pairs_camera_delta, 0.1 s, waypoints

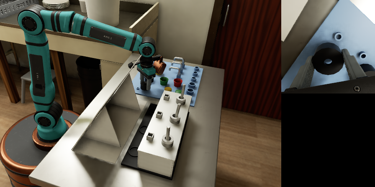R 26 -47 1279, -3 81 58, -53 -51 68, 52. Base. Camera 748, 3 -81 -58

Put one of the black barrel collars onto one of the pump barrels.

position x=+38 y=-45 z=-57 rotation rx=+0.0 ry=+0.1 rz=-0.1 grip=-10 | base forward=+0 left=+1 turn_left=+0.0
